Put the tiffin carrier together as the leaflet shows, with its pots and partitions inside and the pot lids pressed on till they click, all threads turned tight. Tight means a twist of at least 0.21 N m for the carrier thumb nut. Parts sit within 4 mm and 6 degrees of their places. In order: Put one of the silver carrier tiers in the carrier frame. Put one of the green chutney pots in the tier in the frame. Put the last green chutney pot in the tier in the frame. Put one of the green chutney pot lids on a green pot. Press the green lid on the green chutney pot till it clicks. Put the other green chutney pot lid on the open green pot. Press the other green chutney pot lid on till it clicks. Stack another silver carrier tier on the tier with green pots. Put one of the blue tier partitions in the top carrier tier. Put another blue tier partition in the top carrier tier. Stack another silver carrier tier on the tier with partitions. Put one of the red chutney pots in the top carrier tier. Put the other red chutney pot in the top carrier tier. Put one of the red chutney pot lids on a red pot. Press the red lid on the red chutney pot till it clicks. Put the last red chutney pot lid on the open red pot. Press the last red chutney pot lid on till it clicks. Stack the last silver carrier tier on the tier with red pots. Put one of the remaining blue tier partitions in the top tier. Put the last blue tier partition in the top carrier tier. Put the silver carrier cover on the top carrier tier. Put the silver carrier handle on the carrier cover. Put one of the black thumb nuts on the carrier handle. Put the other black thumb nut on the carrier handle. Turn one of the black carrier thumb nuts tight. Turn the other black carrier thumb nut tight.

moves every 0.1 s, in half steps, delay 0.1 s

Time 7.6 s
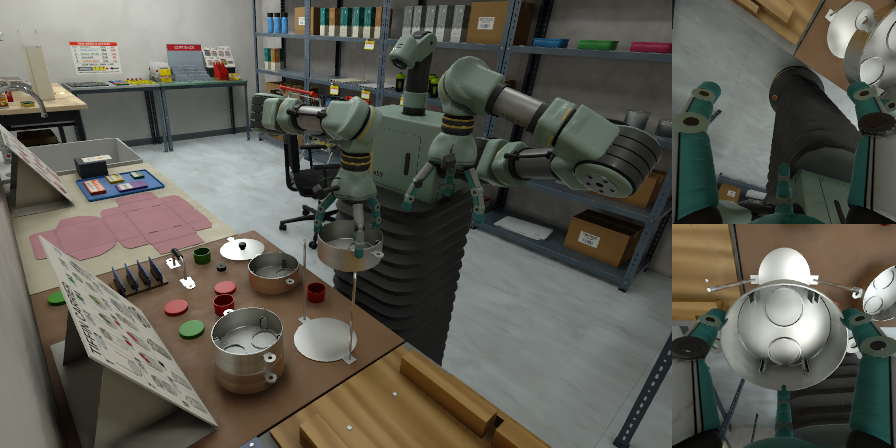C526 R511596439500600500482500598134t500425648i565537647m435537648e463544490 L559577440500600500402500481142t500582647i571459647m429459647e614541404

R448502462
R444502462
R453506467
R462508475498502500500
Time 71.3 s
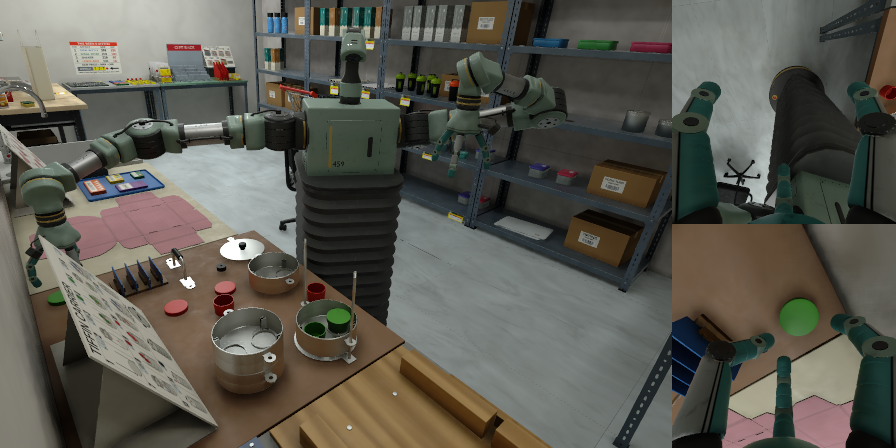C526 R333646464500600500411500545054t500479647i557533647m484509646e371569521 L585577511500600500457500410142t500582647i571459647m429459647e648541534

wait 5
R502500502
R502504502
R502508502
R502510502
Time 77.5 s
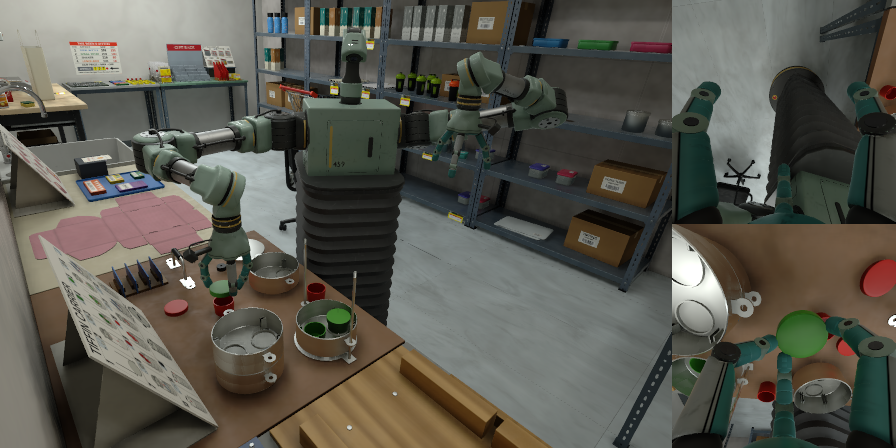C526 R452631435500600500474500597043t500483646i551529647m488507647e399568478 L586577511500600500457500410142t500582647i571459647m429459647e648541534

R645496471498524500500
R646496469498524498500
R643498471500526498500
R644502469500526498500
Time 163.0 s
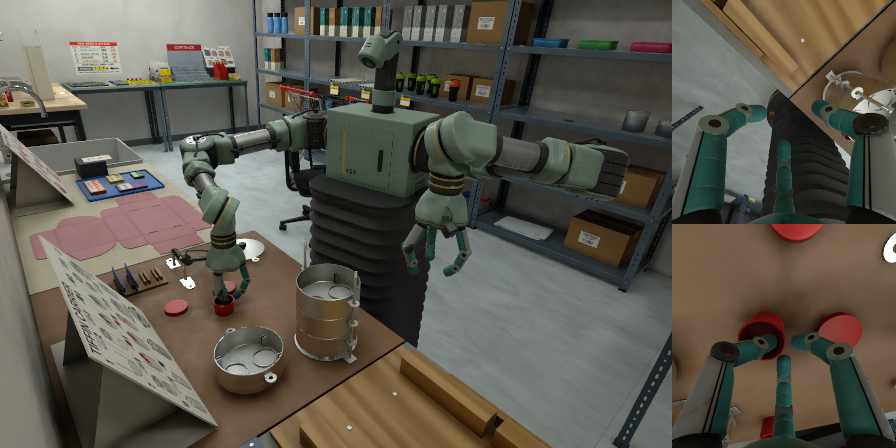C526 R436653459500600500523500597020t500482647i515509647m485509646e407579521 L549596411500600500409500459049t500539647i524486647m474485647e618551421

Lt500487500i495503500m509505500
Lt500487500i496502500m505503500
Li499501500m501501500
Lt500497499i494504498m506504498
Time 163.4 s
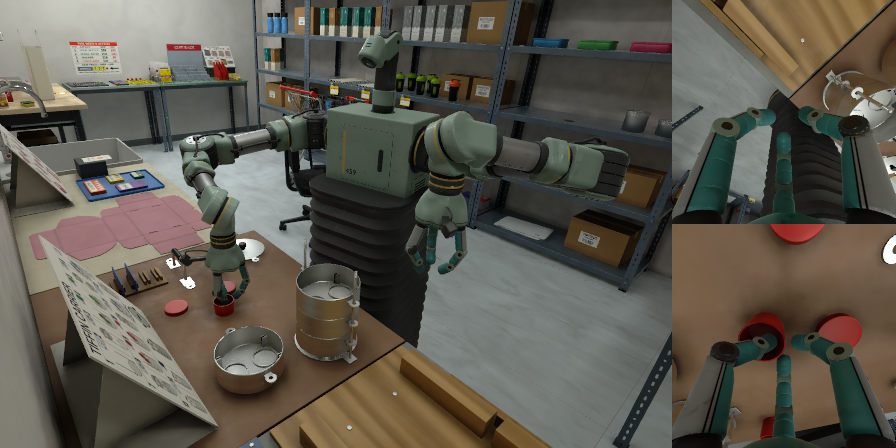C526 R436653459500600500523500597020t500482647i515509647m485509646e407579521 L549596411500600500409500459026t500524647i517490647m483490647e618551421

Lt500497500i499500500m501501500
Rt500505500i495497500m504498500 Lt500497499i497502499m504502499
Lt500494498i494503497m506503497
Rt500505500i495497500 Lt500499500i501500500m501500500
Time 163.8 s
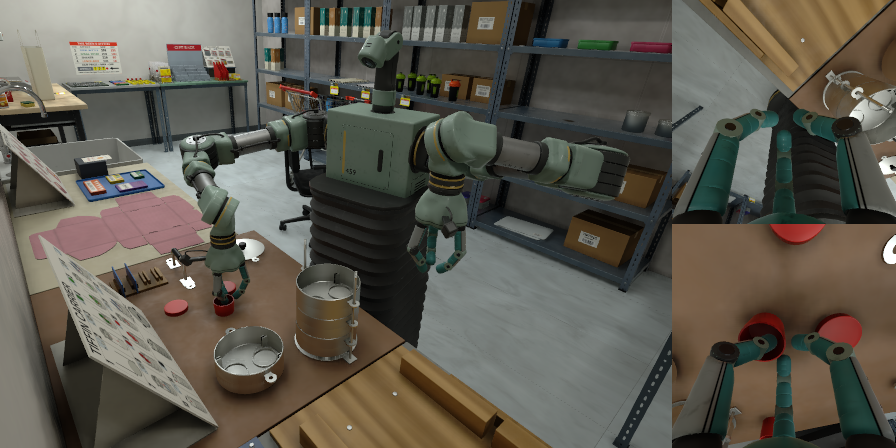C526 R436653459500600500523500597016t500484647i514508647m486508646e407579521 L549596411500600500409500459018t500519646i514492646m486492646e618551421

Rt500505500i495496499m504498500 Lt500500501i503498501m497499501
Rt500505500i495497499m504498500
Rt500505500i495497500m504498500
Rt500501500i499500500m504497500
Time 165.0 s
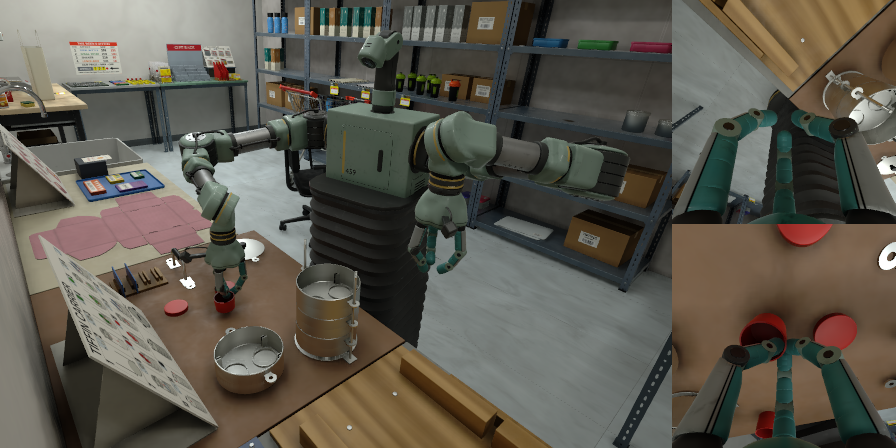C526 R436647458500600500511500599001t500491647i506505646m493505646e407573521 L549596411500600500409500459020t500518647i515491646m484492647e618551421

R545390465500414498500
R561398456500412498500
R570408448500412500500
R578416441500412500500
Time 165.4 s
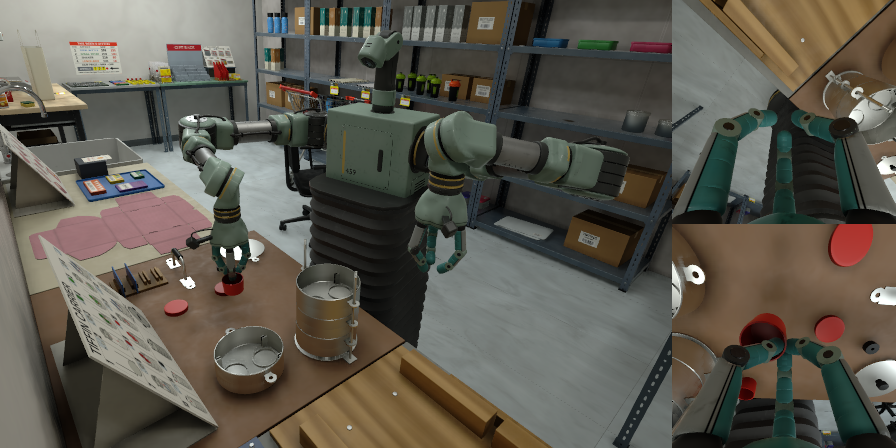C526 R444630453500600500465500594001t500491647i506505646m493505645e412560513 L549596411500600500409500459020t500518647i515491646m484492647e618551421

R580422437500410500500
R583426436500410500500
R582428438498410500500
R586432440498410500500t500509495i492491494m506494496
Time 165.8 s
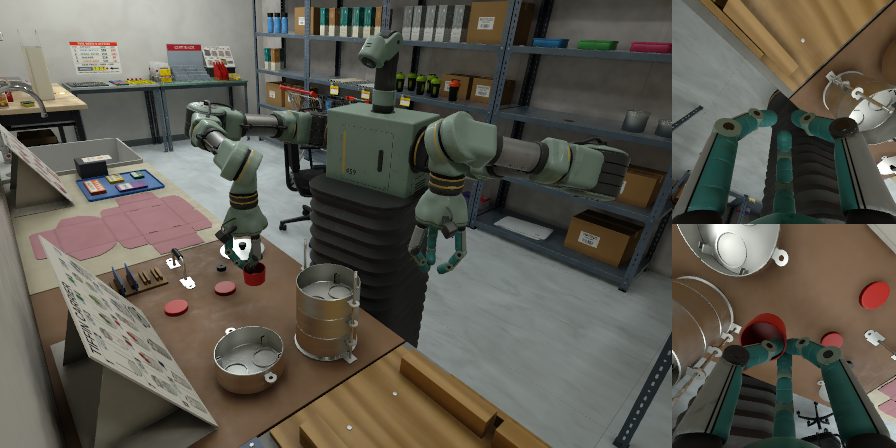C526 R457618442500600500424499565001t500491647i506505646m493505645e423550501 L549596411500600500409500459020t500518647i515491646m484492647e618551421

R591436443498410500500
R602446451500410500500
R612458463500410500500
R620474479500410500500
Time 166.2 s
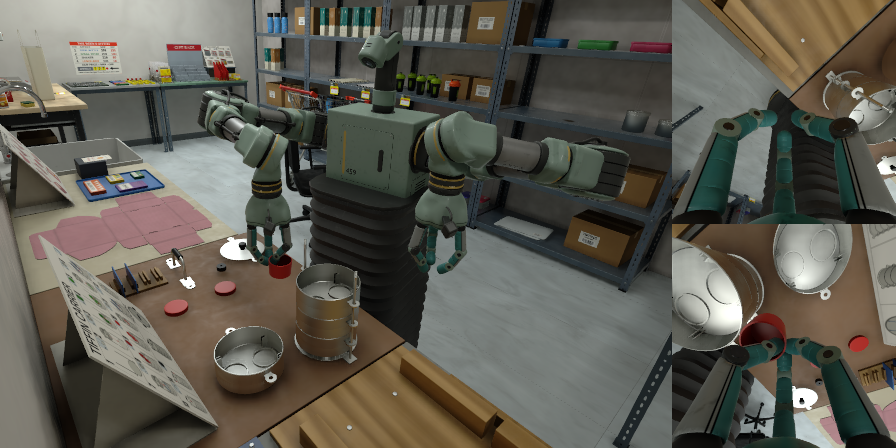C526 R472608432500600500402500520001t500491646i507504646m493505645e437543491 L549596411500600500409500459020t500518647i515491646m484492647e617551421

R623492496500412498500e575500455
R620506509498414498500e564512461
R612518520498418498500
R590518522498434500500
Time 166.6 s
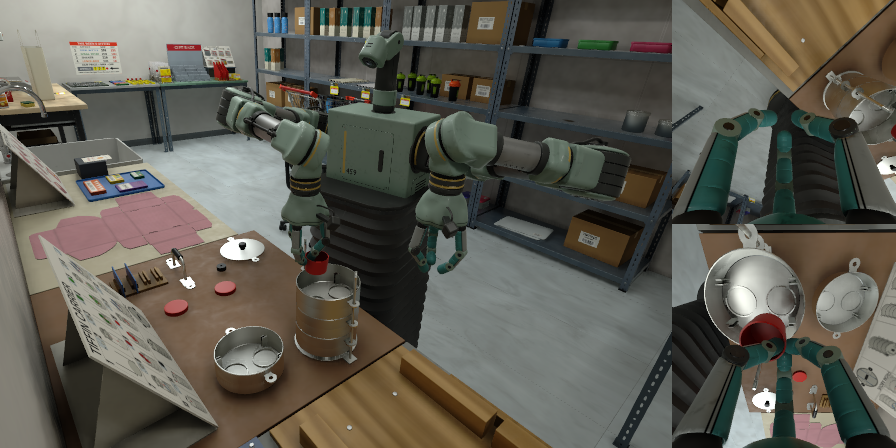C526 R492607431500600500404500471001t500491646i507504646m493505645e448543485 L549596411500600500409500459020t500518647i515491646m484492647e617551421

R554512518500458500500 L499496504
R523504510
hold
hold
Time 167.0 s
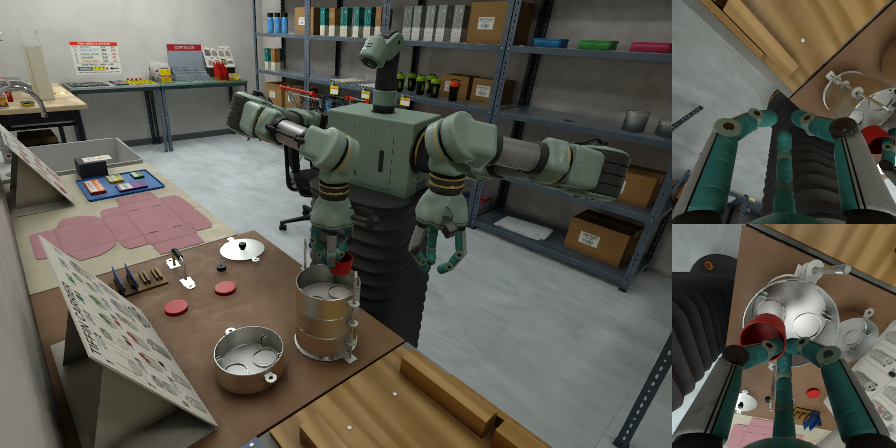C526 R501610433500600500414500449001t500491646i507504646m493505645e452543483 L549596411500600500409500459020t500518647i515491646m484492647e617551421

hold
hold
Ri492490493m505495496
R499514504501500496500
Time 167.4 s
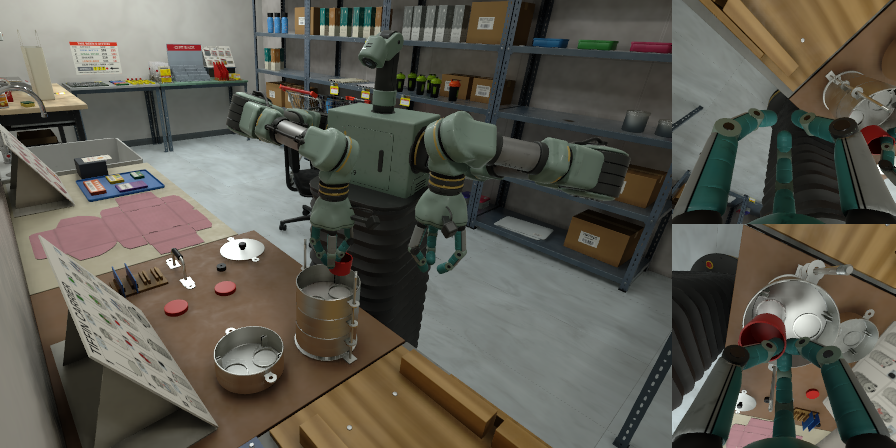C526 R501610433500600500414500449001t500491646i507504646m493505645e452544483 L549596411500600500409500459020t500518647i515491646m484492647e617551421

R499542504502500490500
R499566504502500488500
R497572504
R500562502
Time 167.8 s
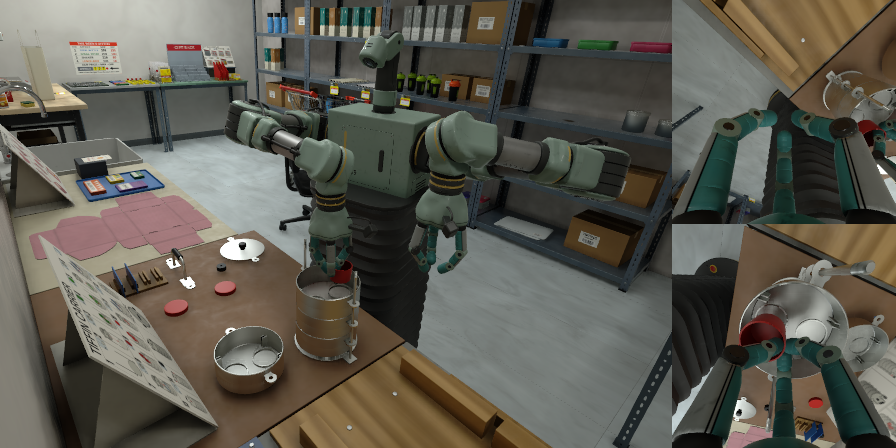C526 R501618433505600501414505449001t500491646i507504646m493504645e449551482 L549596411500600500409500459020t500518647i515491646m484492647e617551421

R502548502
R503532505i493491494m504495497
R501516504
hold
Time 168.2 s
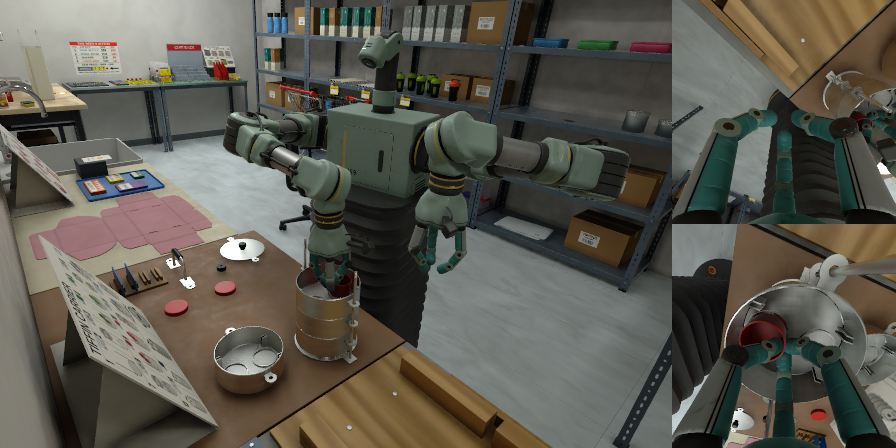C526 R501625433505600501414505449001t500491646i507504646m493504645e449555482 L549596411500600500409500459020t500518647i515491646m484492647e617551421

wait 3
Rt500508496i494493496m503496498
R499496504t500503499i498498499m501499500
Rt500499500i501500500m499500500
R499492504500502500500t500498500i502501500m498501500 L497498508
R499470504500504500500t500497499i503501499m497501499 L476508530500494500500
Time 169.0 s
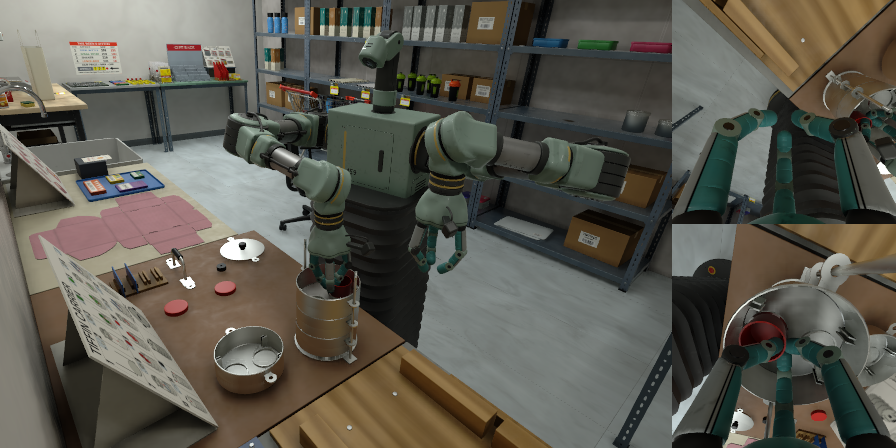C526 R501625433505600501414505449003t500489647i507505646m492505646e449555482 L549596411500600500409500459020t500518647i515491646m484492647e617551421

R495440503500510500500m497501500 L453518557500486500500
R483408503500522500500t500498500i502501500 L430530583500480500500
R464394506502534502500i502501501 L417534599500476500500
R438398507502544502500i502501501m499501501 L410538606500474500500
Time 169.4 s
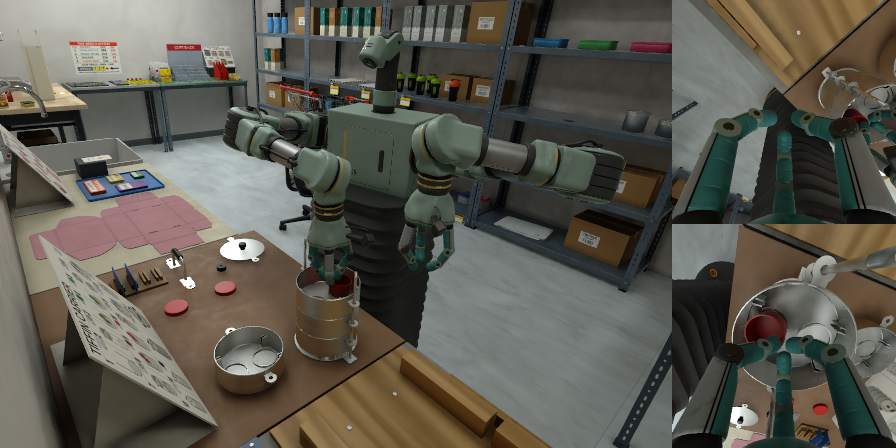C526 R500616433505600501411505455008t500487646i510506645m489506645e448548484 L542600420500600500412500452020t500518647i515491646m484492647e609552417

R413414509501550504500t500499500i502501501m499501501 L409538610500474500500
R393440509501552504500m499501501 L409540610500472500500
R381458509502552502500 L410538608502472500500
R374474510502550502500i501501500m499500500 L410538608502472502500
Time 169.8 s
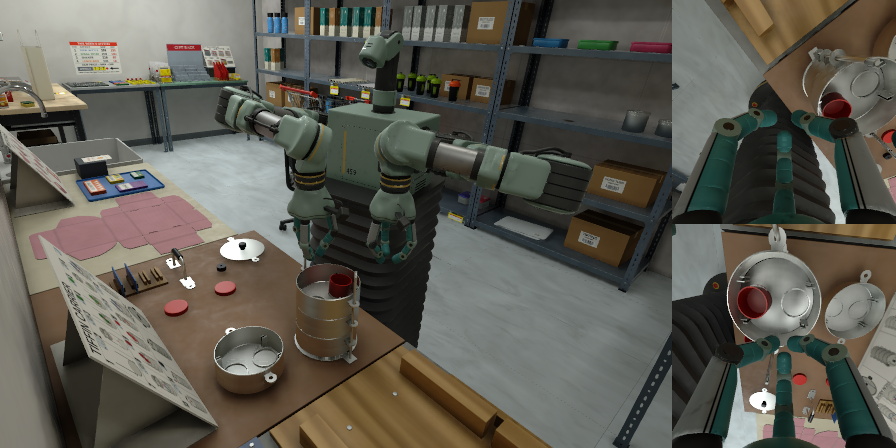C526 R486603433504600501402504481011t500486646i512507646m489507646e440540491 L527606437501600499420500440020t500518647i515491646m484492647e588556411

R372480512502550502500 L410538608502472502500
R374482512501550504500m499500500 L410540608500472502500
R374482512499550504500 L412542608500472500500
R374482512499550504500e454504539 L414550605500472500500
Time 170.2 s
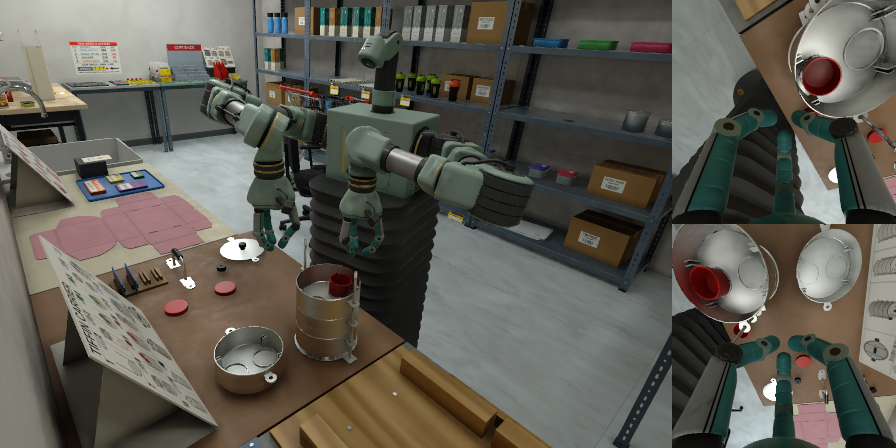C526 R465600435503600501401503510012t500486646i512507646m488507646e431538498 L512613454500600500431500428020t500518647i515491646m484492647e562562411

R372482512499550504500 L417562599500474500500
R376484510501548504500 L428582587500474500500
R389486509501544504500 L441600571502474502500
R424490507500530502500 L463610548502474502500
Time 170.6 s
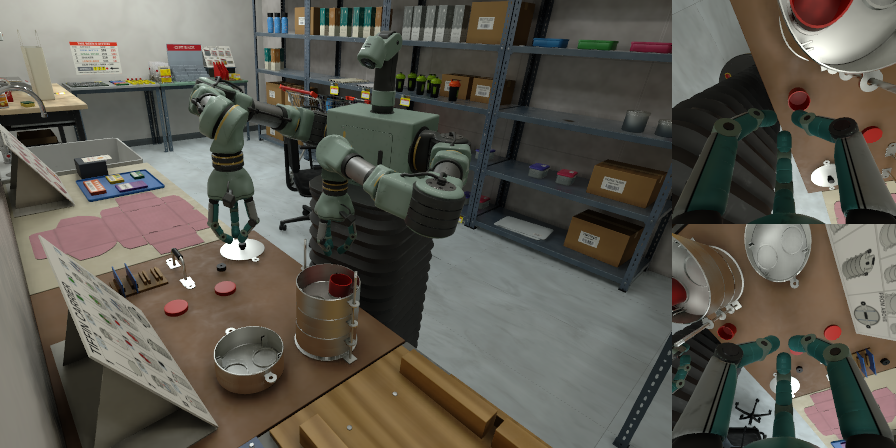C526 R445597436501600500407501537013t500486646i512507646m488507646e424538505 L499624469501600499442500418020t500518647i515491646m484492647e541573416

L481608529500478502500
R491496503500506502500 L493576515500484502500
hold
hold
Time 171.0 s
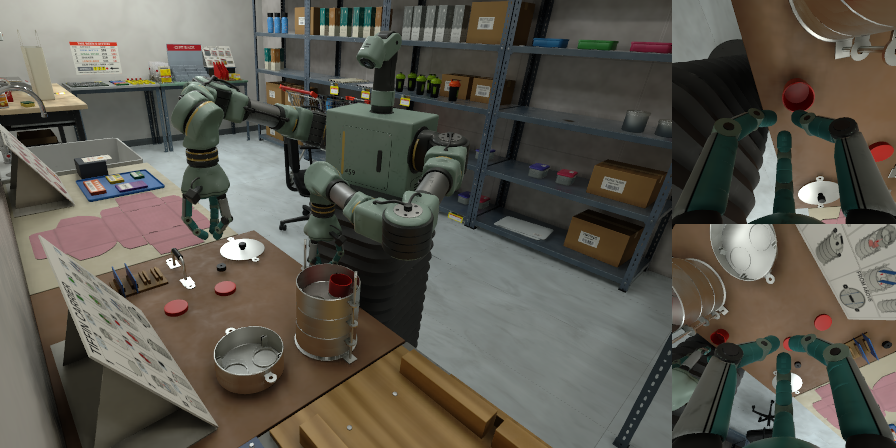C526 R437597437500600500411500546013t500486646i512507646m488507646e423538506 L495640474500600500452500412020t500518647i515491646m484492647e537584419

L502500500500500500500
hold
hold
hold
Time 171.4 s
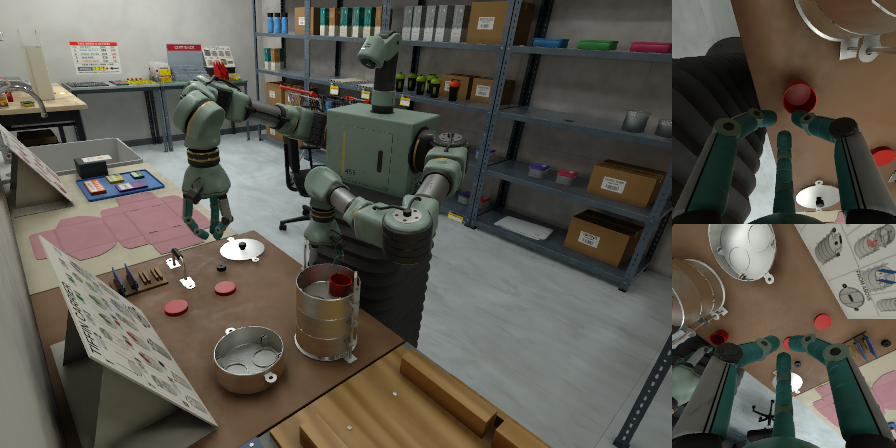C526 R437596437500600500412500547013t500486646i512507646m488507646e423538506 L495641474500600500453500412020t500518647i515491646m484492647e537585419

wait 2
R506496501
hold
L502498500
hold
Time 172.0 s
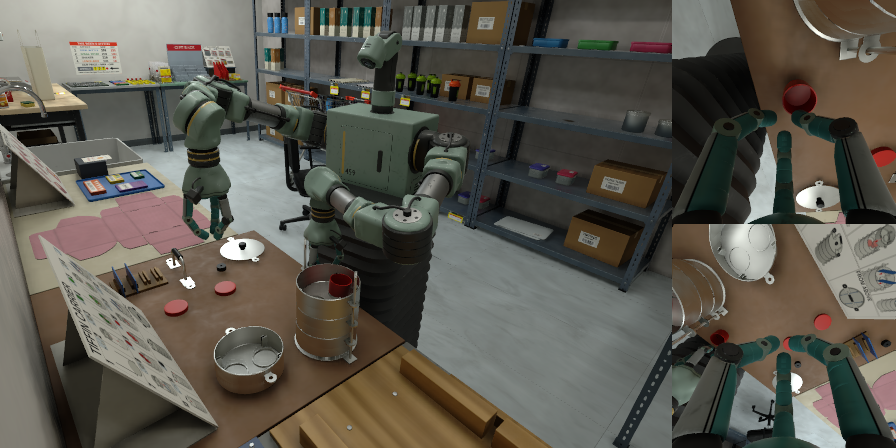C526 R438596436500600500411500546013t500486646i512507646m488507646e423538506 L495641474500600500453500412020t500518647i515491646m484492647e538584419

hold
R502498502t500491500i508504500m492505500 L502516502
Rt500483500i515508500m485509500 L501534504
Rt500478500i519511500m481511500 L501552504
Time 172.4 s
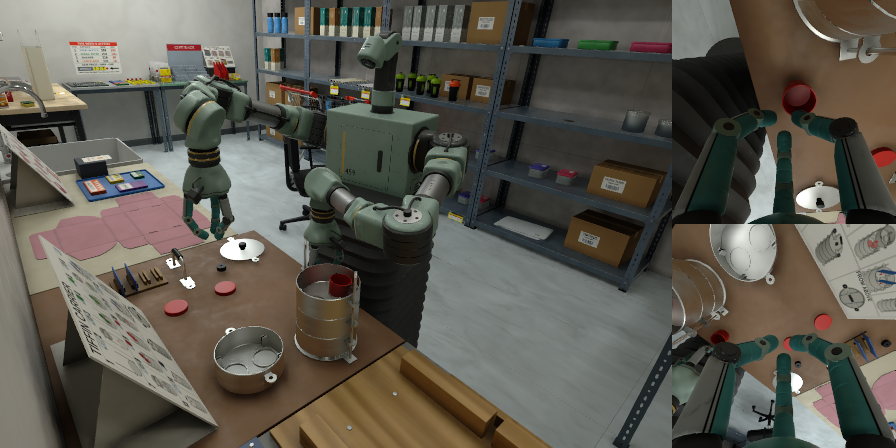C526 R438596436500600500411500546026t500478647i518510646m482510646e423538506 L495643474500600500453500412020t500518647i515491646m484492647e538586419

L502554502
L502548502
L502538502
L502522502
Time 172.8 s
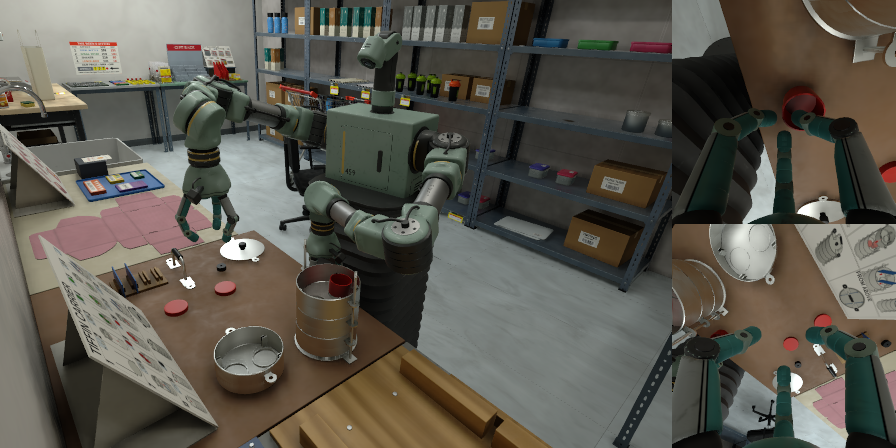C526 R438596436500600500411500546058t500462647i532519646m468518646e423538506 L495652474500600500453500412020t500518647i515491646m484492647e539591420

hold
hold
hold
Lt500495500i497502500m504502500
Li496502500
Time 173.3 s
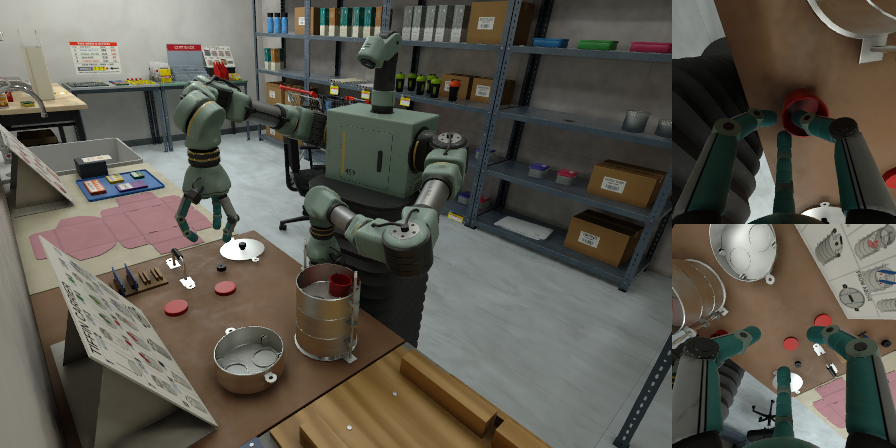C526 R438596436500600500411500546059t500462647i532519646m468519646e423538506 L495653474500600500453500412019t500518647i515491646m485492647e539592421

Lt500495500i496502500m505502500
Lt500495500i496503500m505502500
Lt500495500i496503500m505502500
Lt500495500i496503500m505503500
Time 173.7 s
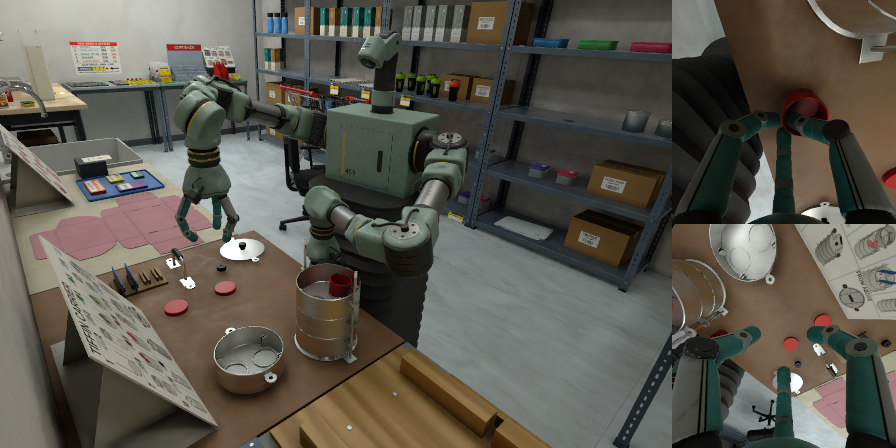C526 R438596436500600500411500547059t500462647i532519646m468519646e423538506 L495653474500600500453500412007t500511647i510494647m490494647e539592421

Lt500494500i495502500m505503500
Lt500498499i498501499m502502499
Lt500495497i494504496m506504496
Lt500492494i491507493m510507492
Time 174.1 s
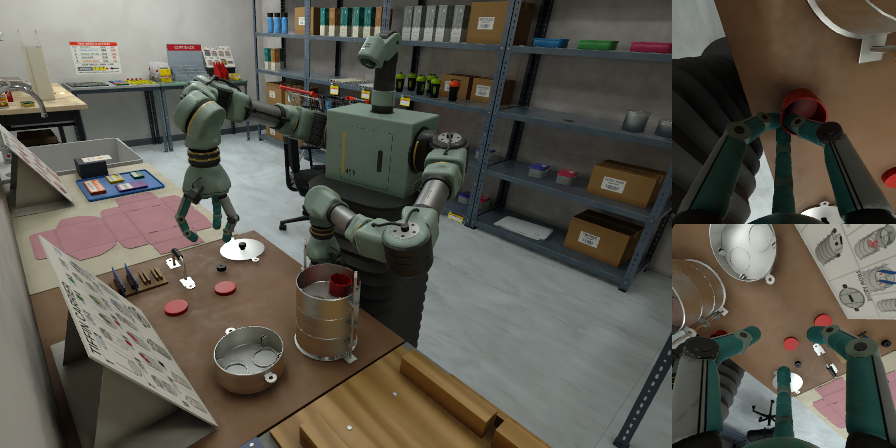C526 R438596436500600500411500547059t500462647i532519646m468519646e423538506 L495653474500600500453500412003t500509647i508495647m492495647e539592421

L502496502t500491494i490507493m511507492
L502476502500502500500t500491495i492506494
L502448500500506500500i492506495m509506494
L504410499500510500500
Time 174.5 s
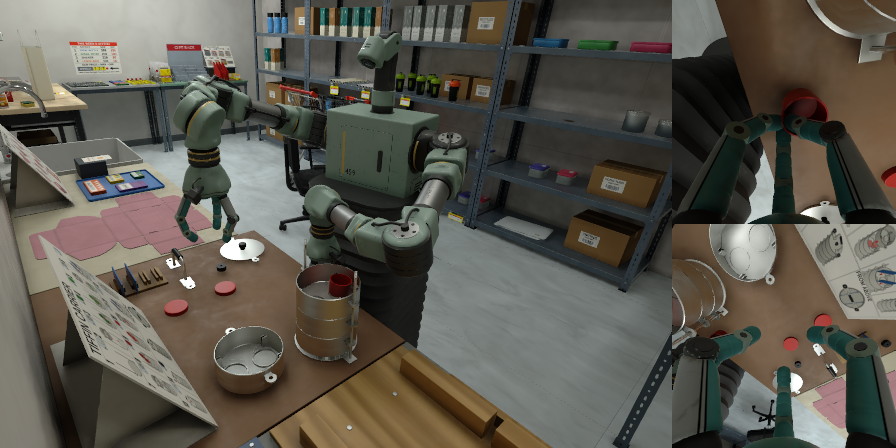C526 R438596436500600500411500547059t500462647i532519646m468519646e423538506 L495650474500600500452500412000t500509646i507496645m494496646e539591420

L509380496500514500500i493506496
L518362489500516500500
L530358481500518500500
L544364467500518500500
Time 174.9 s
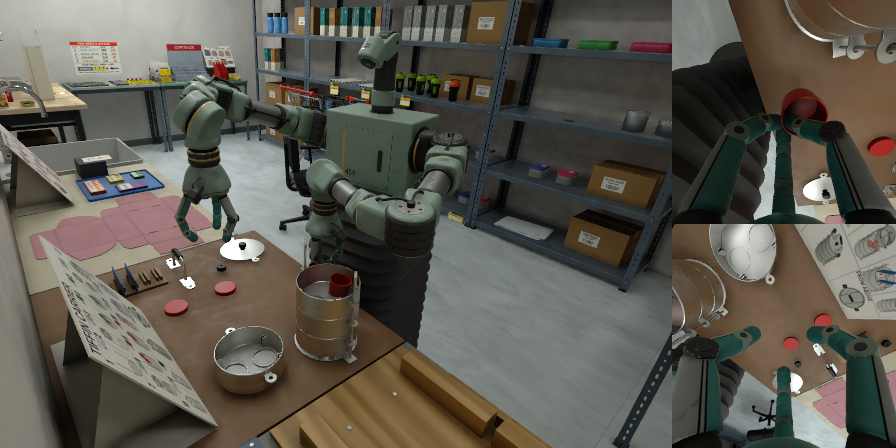C526 R437596436500600500411500546059t500462647i532519646m468519646e423538506 L497630473500600500445500417001t500509646i507496646m493496646e539576417

L555372455500518500500
L557386433500518500500
L548400413500518500500
L524422390500518500500
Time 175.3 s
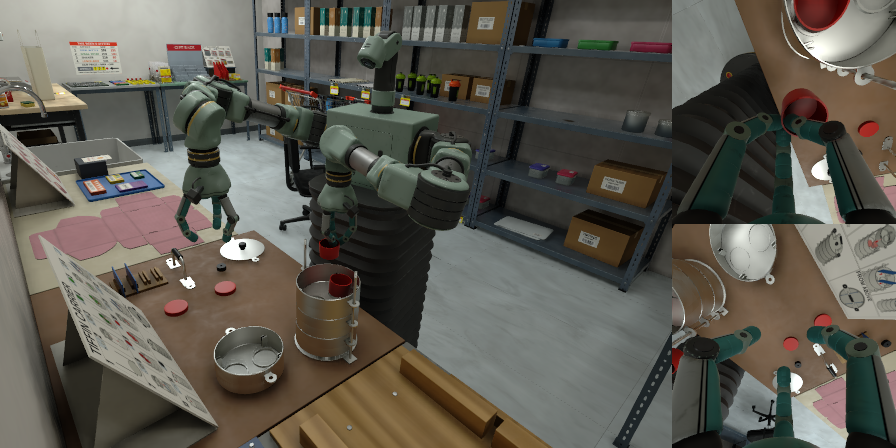C526 R438596436500600500411500546059t500462647i532519646m468519646e423538506 L505611463500600500436500423001t500509646i507496646m493496646e553560413

L498444376500518498500i493507495m508507494
L473470367500518498500
L459490367500520500500
L456516380498518500500
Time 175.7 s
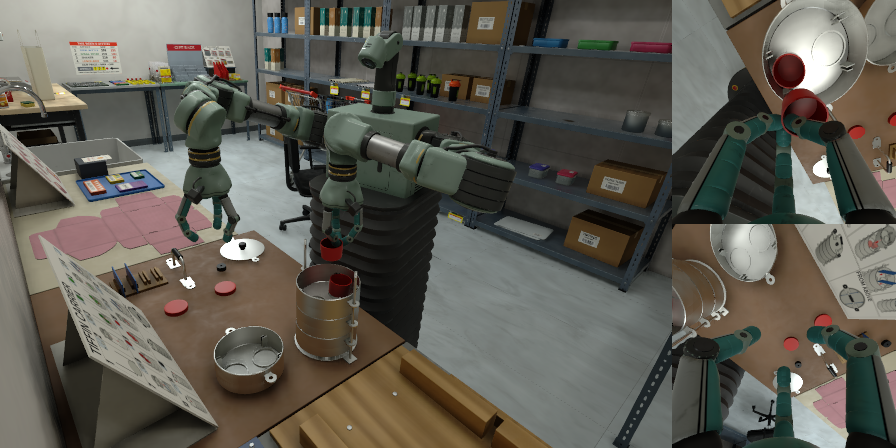C526 R438596436500600500411500547059t500462647i532519646m468519646e423538506 L503604442500600501429501430001t500509646i507496646m493496646e566553411

L463534402498516502500
L476534439
L489522472498506502500
hold
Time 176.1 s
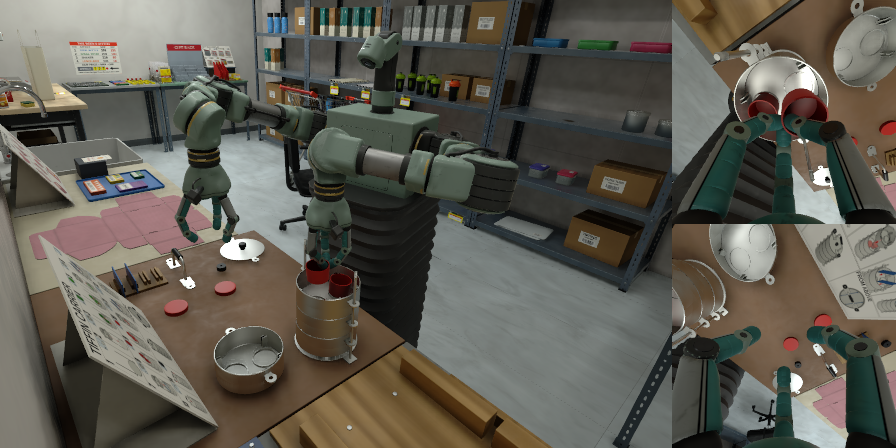C526 R438596436500600500411500546059t500462647i532519646m468519646e423538506 L498609429500600501424500435001t500509646i507496646m493496646e566555411

Li494507496m508507495
hold
hold
hold
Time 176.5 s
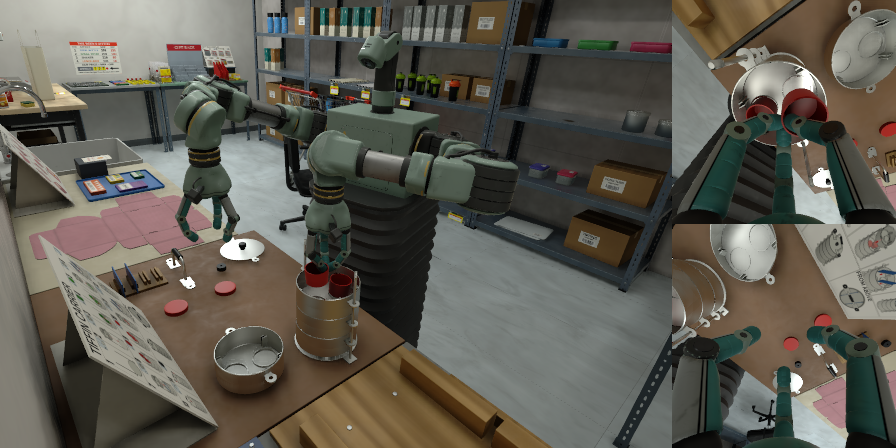C526 R438596436500600500411500547059t500462647i532519646m468519646e423538506 L498610429500600500424500435001t500509646i507496646m493496646e566555411

hold
L499498504
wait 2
L499526504495500503500
L499554504493500507500
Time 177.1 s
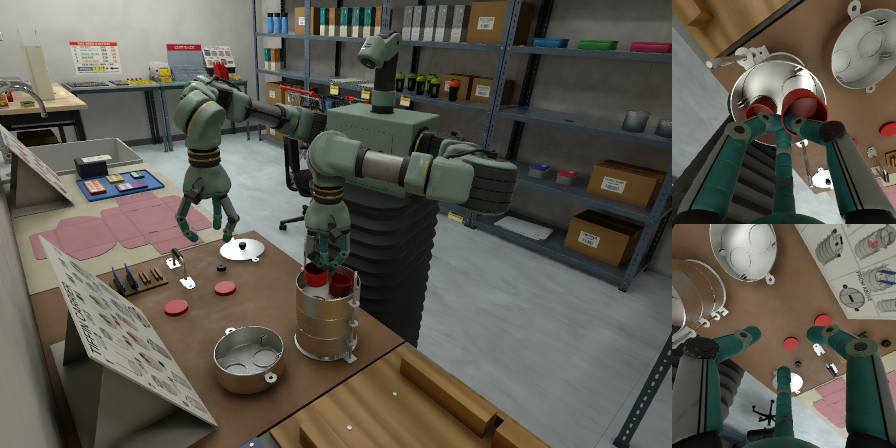C526 R438596436500600500411500546059t500462647i532519646m468519646e423538506 L498610429499600500424499435001t500509646i507496646m493496646e566555411

L501574504
L501568504495498505500i495508495
L502554502
L501540504
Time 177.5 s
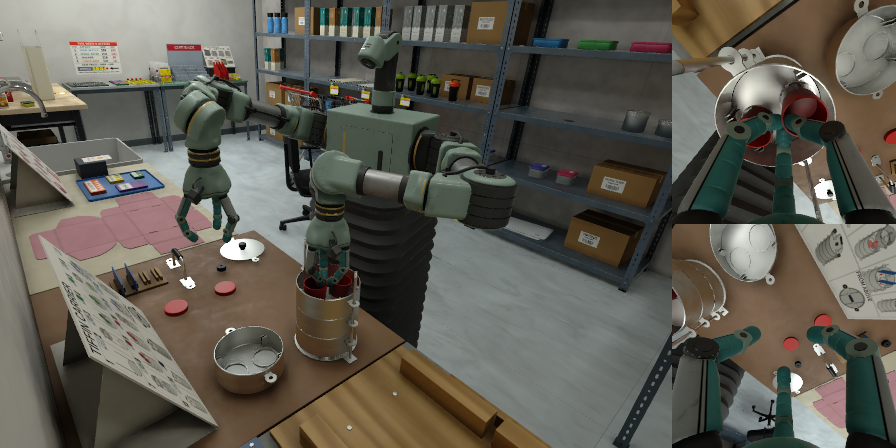C526 R438596436500600500411500547059t500462647i532519646m468519646e423538506 L498622429497600496424495435001t500509646i507496646m493496646e567563410

L500524502
hold
hold
hold
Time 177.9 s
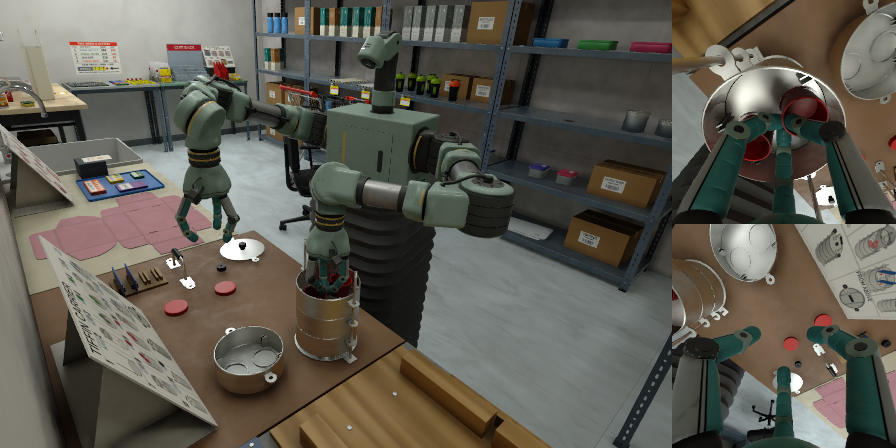C526 R438596436500600500411500546059t500462647i532519646m468519646e423538506 L498625429496600496424495435001t500509646i507496645m493496646e567565410

Rt500505501i505503501m503499501
Rt500503502i506503501
Rt500503501i506503501
Rt500505500i506504500m502498501 Lt500490495i495507496m507507495
Rt500506500i506504501m502498501
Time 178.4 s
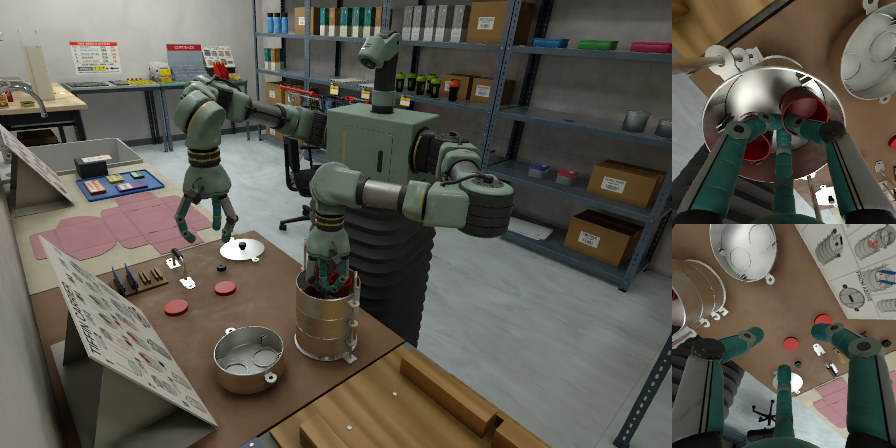C526 R438596436500600500411500547059t500466648i539522647m470517648e423538506 L498625429496600496424495435001t500509646i507496645m493496646e567565410

Rt500506500i506504500m502498501
Rt500506500i506503500m503498501
Rt500507499i506503500m503498500
Rt500507499i506503500m504498500
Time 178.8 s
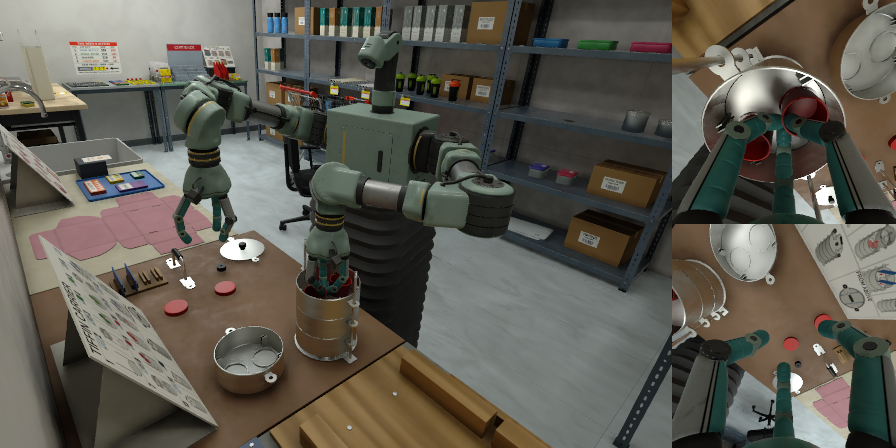C526 R438596436500600500411500546057t500475648i546526648m473515649e423538506 L498625429496600496424495435001t500509646i507496645m493496646e567565410

Ri506504500m505498500
Ri506504499m504498499
Ri506504499m505497499
Ri506503499m505497499
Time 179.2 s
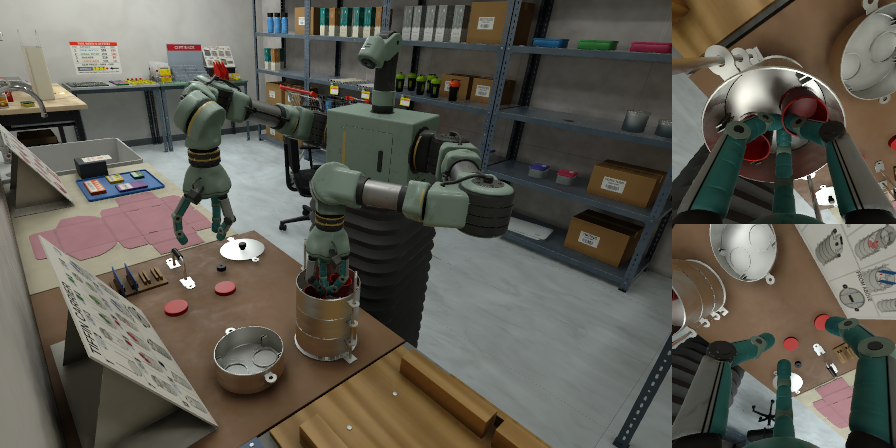C526 R438596436500600500411500546055t500479647i553531647m478513648e423538506 L498625429496600496424495435001t500509646i507496645m493496646e567565410

Ri505503499 Li496507497m506508495
Rm504498500
Ri502501500m504498499
R499498504
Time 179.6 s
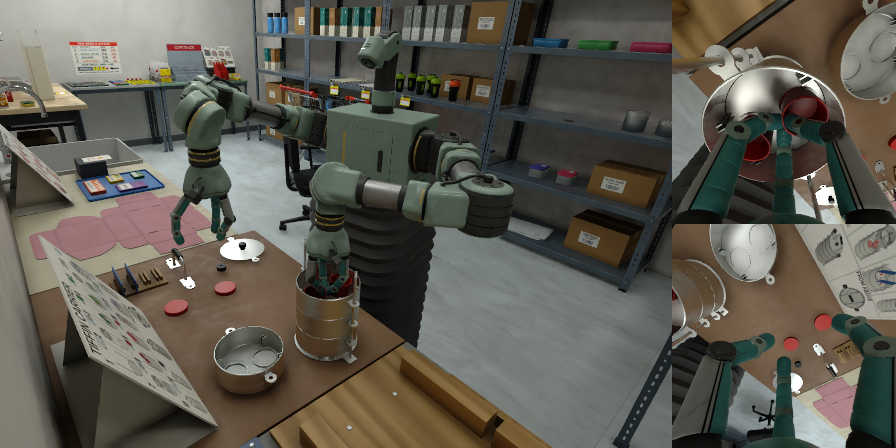C526 R438596436500600500411500546055t500479647i558533647m483510647e423538506 L498625429496600496424495435001t500509646i507496646m493496646e567565410

hold
hold
R497524528m501499500 Lt500495497i498504498m503504497
R497554552 L502496502t500501500i499500500m501500500
R494584578 Lt500502500i501499500m499499500
